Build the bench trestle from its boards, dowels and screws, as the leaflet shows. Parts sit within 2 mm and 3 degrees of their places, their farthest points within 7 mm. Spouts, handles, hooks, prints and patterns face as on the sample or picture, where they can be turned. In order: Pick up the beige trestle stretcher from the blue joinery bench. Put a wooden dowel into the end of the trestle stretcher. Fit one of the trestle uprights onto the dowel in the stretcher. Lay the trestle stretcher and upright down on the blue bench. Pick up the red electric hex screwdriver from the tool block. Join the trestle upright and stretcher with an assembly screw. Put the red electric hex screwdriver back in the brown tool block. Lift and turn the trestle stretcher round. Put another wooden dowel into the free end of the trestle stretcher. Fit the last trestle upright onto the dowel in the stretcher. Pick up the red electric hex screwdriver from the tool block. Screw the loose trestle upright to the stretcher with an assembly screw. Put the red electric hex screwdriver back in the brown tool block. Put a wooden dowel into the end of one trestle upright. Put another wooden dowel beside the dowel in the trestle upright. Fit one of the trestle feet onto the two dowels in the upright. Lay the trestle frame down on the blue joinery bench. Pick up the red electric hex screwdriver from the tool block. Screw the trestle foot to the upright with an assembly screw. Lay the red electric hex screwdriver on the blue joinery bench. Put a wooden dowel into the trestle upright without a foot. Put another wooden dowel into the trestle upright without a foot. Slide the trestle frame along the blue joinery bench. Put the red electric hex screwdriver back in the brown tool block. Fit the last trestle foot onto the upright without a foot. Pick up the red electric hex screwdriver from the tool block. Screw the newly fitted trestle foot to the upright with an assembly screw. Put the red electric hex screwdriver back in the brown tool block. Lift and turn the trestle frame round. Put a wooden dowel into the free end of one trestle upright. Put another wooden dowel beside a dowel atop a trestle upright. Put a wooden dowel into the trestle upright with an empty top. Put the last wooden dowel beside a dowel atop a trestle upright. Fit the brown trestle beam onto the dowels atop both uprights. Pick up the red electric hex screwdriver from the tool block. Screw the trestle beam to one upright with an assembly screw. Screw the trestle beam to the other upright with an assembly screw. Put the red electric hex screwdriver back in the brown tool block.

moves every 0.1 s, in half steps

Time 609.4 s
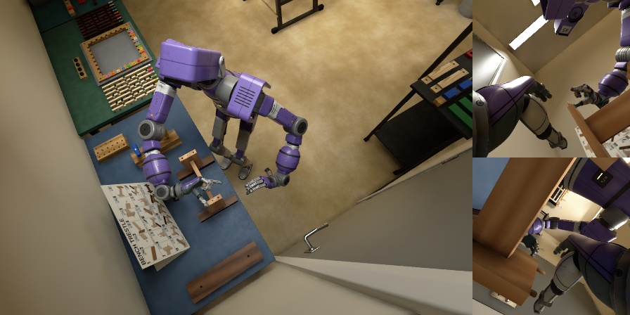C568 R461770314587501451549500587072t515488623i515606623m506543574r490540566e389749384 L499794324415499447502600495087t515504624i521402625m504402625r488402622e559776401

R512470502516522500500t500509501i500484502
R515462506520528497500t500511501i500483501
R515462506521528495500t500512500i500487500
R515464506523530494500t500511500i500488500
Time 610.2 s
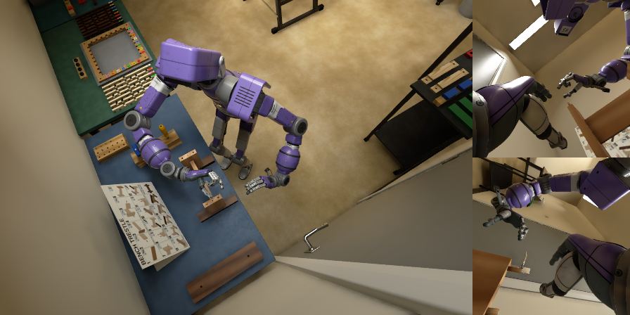C568 R466755314559518422580473554026t515515624i515570625m507543574r490540566e372747394 L499794324415499447502600495087t515504624i521402625m504402625r488402622e559776401

R511476501522528493500t500509500i500493500
R512478499522530493500t500510500i500495500
R510480498521530495500t500511500i500497500
R509484500521530495500t500501500
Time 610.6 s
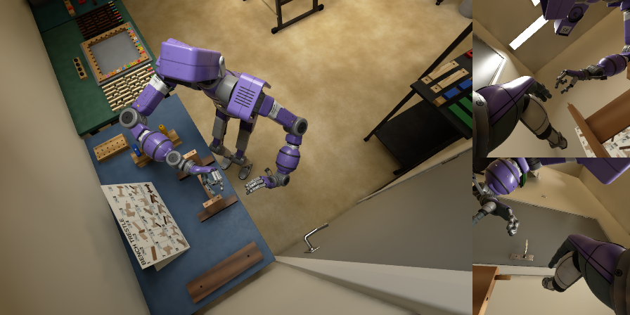C568 R468751314542529414588462530011t515527625i515563626m507543574r490540566e369742394 L499794324415499447502600495087t515504624i521402625m504402625r488402622e559776401

R507486499520530492500t501504498i501492498m500500498r500500498
R507488499520530492500t500504500i500499500m500500501r500499500
R507490499522530493500t500504499i500498499m499500500r500499500
R507492499522530493500t500506499i500496499m500500498r500500498
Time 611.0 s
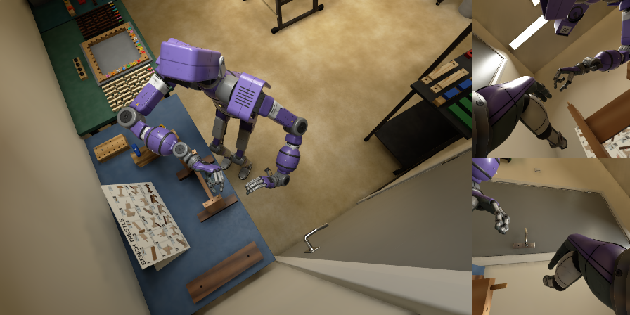C568 R468749314525541412589455504006t515531624i516559625m506543574r490540566e370737392 L499794324415499447502600495087t515504624i521402625m504402625r488402622e559776401

R507494499522530493500t500501500i500502500m500500501r500501501
R505496498521530491500t500502500i500499500m500500501r500501500
R505498498521528491500t500498501i499505501r500500502
R503500499521528491500t500501500i500499500
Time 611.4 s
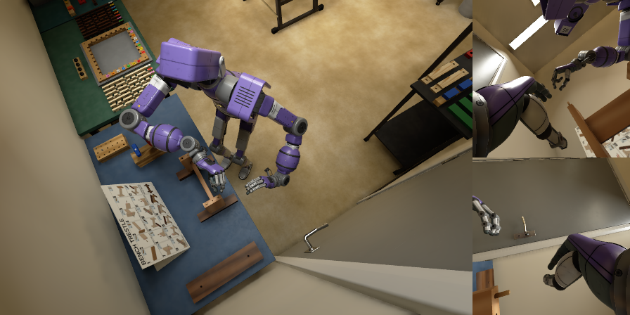C568 R469749314511552415585451481004t515532624i516559625m506543574r490541565e374734388 L499794324415499447502600495087t515504624i521402625m504402625r488402622e559776401

R503500499523528492500t500499501i500503501
R502502496524528490500
R502500496522528489500
R500502496522528489500
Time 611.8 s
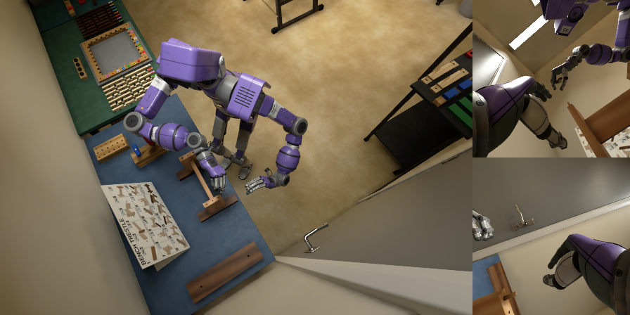C568 R469750314498567425573450453006t515531625i516562625m506543574r490540566e379734384 L499794324415499447502600495087t515504624i521402625m504402625r488402622e559776401

R500502496524526488500
R499502493526524489500
R498500490526524489500
R498500490524524488500
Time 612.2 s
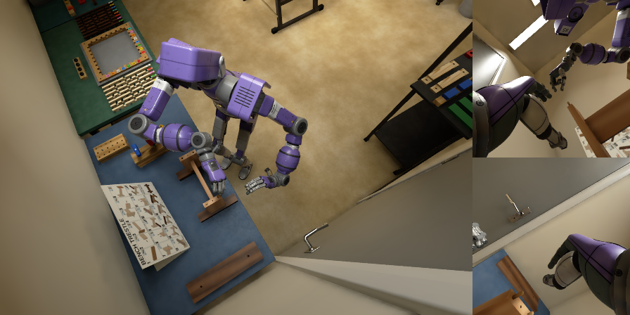C568 R469751313492579439560455434006t515531625i516562626m506543574r490540566e386733380 L499794324415499447502600495087t515504624i521402625m504402625r488402622e559776401

R497500489527522487500
R496502486529520488500
R494502486529518488500e521482486
R494502486529518488500e516470488
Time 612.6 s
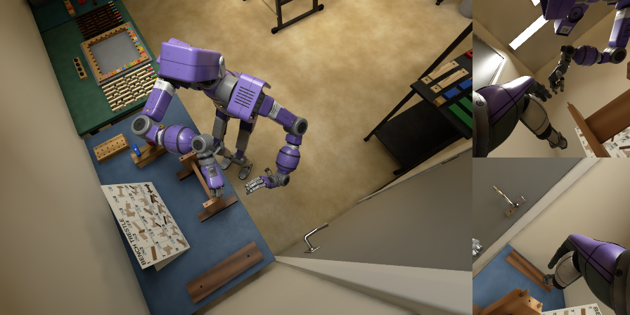C568 R467752311492591460543467416006t515531625i516562626m506543574r490540566e391731377 L499794324415499447502600495087t515504624i521402625m504402625r488402622e559777401

R495502484532516487500e515460490
R495504484532514490500e516456491
R494510486532512490500e516458491
R496514486534512491500e518462491
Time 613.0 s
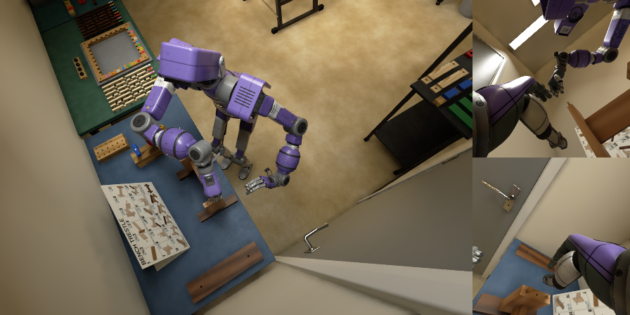C568 R466754308497599484532486406006t515531625i516562626m506543574r490540566e394723375 L499794324415499447502600495087t515504624i521402625m504402625r488402622e559777401

R497518489533510493500e523468492
R499526493525506495500e516476495
R499532497513504498500e508486498
R498522499504502500500e503494499
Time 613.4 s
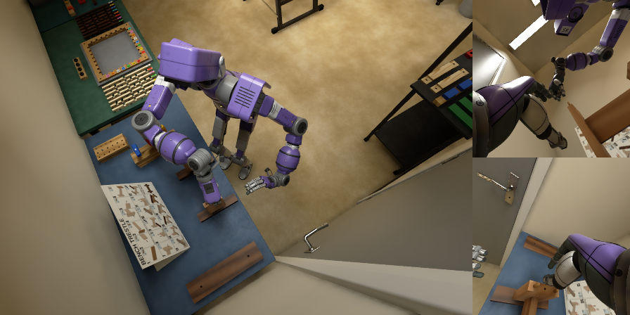C568 R466759308500600500527500404006t515531625i516562626m506543574r490540566e397717374 L499794324415499447502600495087t515504624i521402625m504402625r488402622e559777401

hold
hold
hold
R497518501
R496532500
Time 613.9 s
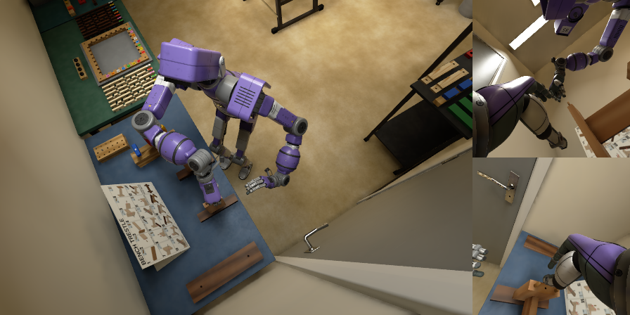C568 R466760308499600500527500404006t515531625i516562626m506543574r490540566e397718374 L499794324415499447502600495087t515504624i521402625m504402625r488402622e559776401

R497534501501500498500
R500528500
R500526500
R500520500
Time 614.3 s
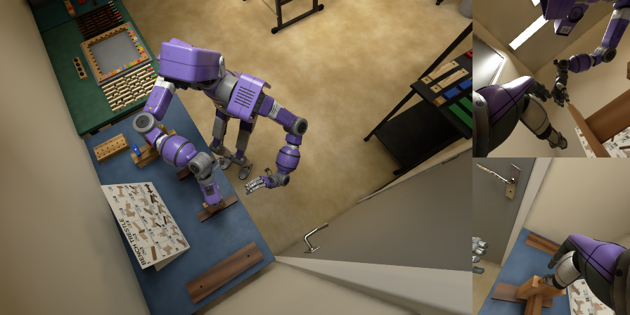C568 R466767308500600500527500404006t515531625i516562626m506543574r490540566e397722374 L499794324415499447502600495087t515504624i521402625m504402625r488402622e559777401

R500520500
R500522500
R500524500
R500526500
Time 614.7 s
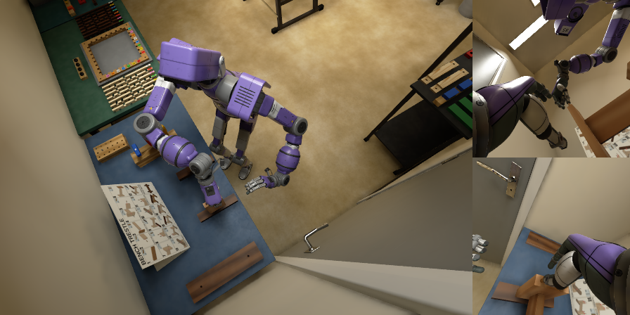C568 R466770308500600500528500404006t515532624i516562626m506543574r490540566e397723374 L499794324415499447502600495087t515504624i521402625m504402625r488402622e559776401

R498530499499500502500
R498534499
hold
R497534496t502498501
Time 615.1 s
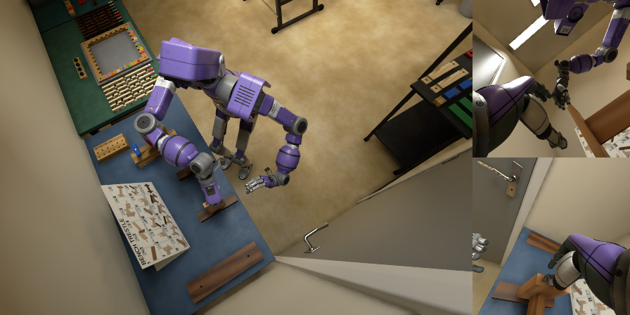C568 R466770308500600500528500404004t513533623i516562626m506543574r490540566e397724374 L499794325415499447502600495087t515504624i521402625m504402625r488402622e559776401

hold
Rt503497502
R497530496
R497512496e497498501
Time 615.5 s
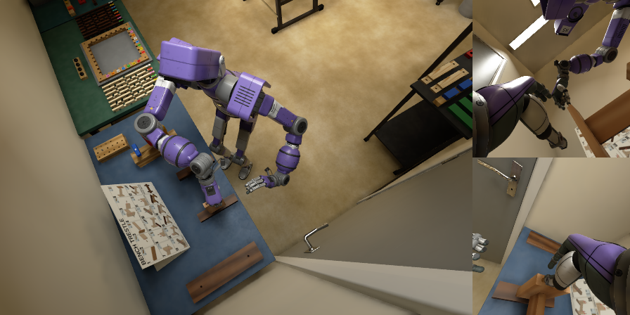C568 R466770308500600500528500404005t514533624i516562626m506543574r490540566e397724374 L499794325415499447502600495087t515504624i521402625m504402625r488402622e559777401

R495490497t504496502e495486502
R487468500e486478504
R473452508
R442462519t498501499
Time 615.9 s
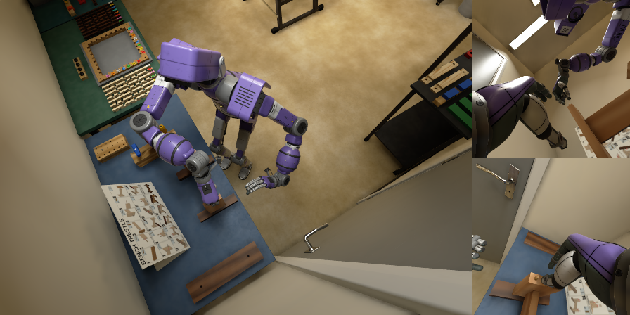C568 R462763309499600500528500404009t517529625i516562626m506543574r490540566e394720375 L499794324415499447502600495087t515504624i521402625m504402625r488402622e559776401

R412480526t498502499
R395496531
R395500532e414502552
R398504534e417500558
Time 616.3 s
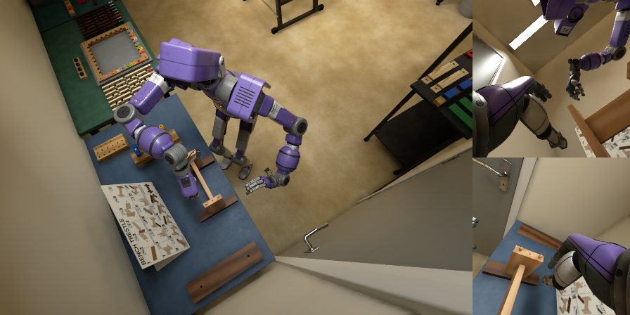C568 R443762315500600499527500404007t515531624i516562626m506543574r490540566e376720384 L499794324415499447502600495087t515504624i521402625m504402625r488402622e559776401

R397506536e423504563
R399508537e430508567
R395510535e435508572
R399514537e441510573
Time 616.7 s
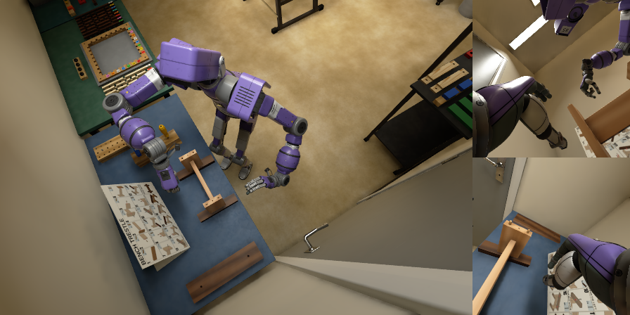C568 R421764323500600499528500404007t515531624i516562626m506543574r490540566e360721399 L499794324415499447502600495087t515504624i521402625m504402625r488402622e559776401

R399514537e445510577
R401516538e455510576
R397516540e457508581
R401518541e465508579
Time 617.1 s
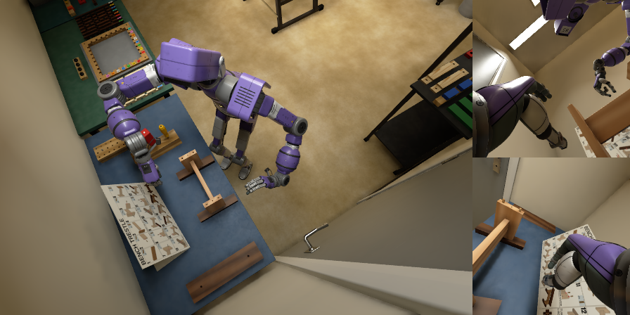C568 R396768332500600500528500404007t515531624i516562626m506543574r490540566e350723416 L499794324415499447502600495087t515504624i521402625m504402625r488402622e559776401

R401522542501502498500e471508580
R401518541
R403524541502504501500
R401524545
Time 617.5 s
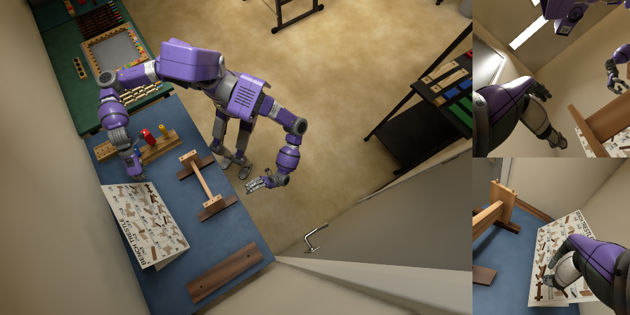C568 R377771340500600500526500403007t515531624i516562626m506543574r490540566e345725433 L499794324415499447502600495087t515504624i521402625m504402625r488402622e559776401

R404522544500504500500
R403522546500506500500
R406524545500506500500
R404526549500508500500
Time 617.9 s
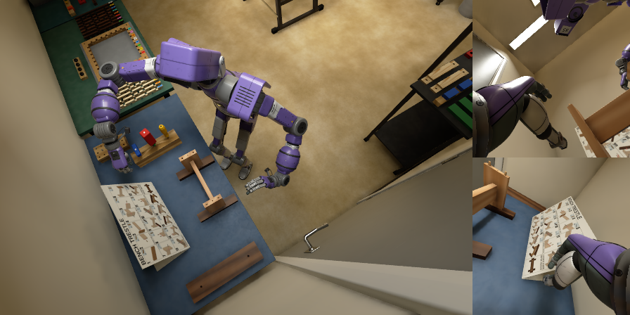C568 R354777351500600500522499402007t515531624i516562626m506543574r490540566e343727447 L499794324415499447502600495087t515504624i521402625m504402625r488402622e559776401

R406526550500508500500e500496547
R405526551502510501500
R408524551502510501500
R408526553500512500500
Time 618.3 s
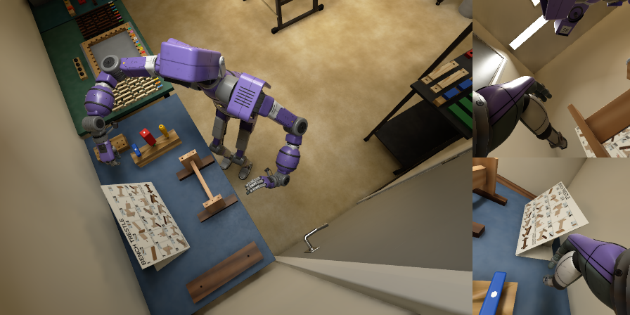C568 R334782362500600500515500401007t515531624i516562626m506543574r490540566e343727457 L499794324415499447502600495087t515504624i521402625m504402625r488402622e559776401

R407528555500514500500
R407528555500516500500
R410526554500516500500
R412528555502518501500
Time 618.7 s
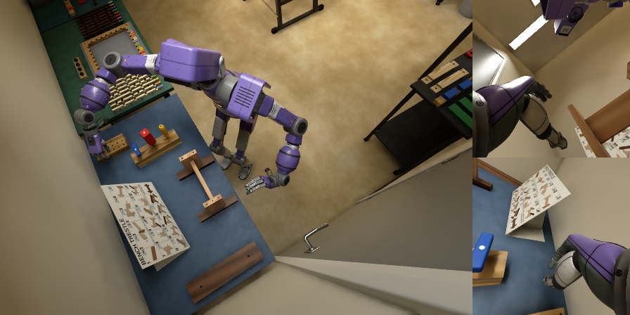C568 R317787373501600500505500400007t515531624i516562626m506543574r490540566e344728462 L499794324415499447502600495087t515504624i521402625m504402625r488402622e559776401

R411528557501520503500
R413528558499522502500e501500507
R414530561500524500500
R419526554500524500500
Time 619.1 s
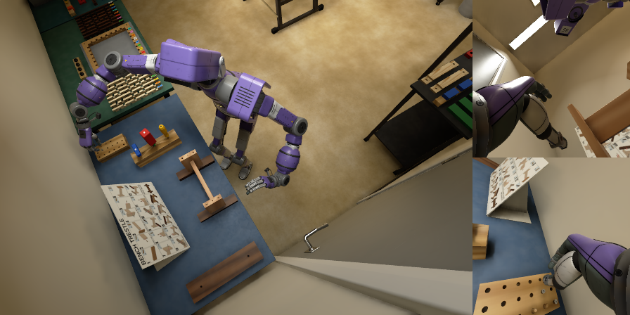C568 R296794387501600500486500401007t515531624i516562626m506543574r490540566e345728464 L499794324415499447502600495087t515504624i521402625m504402625r488402622e559777401

R431528549502524501500
R453532534502518501500
R477534517
R490522506499504502500
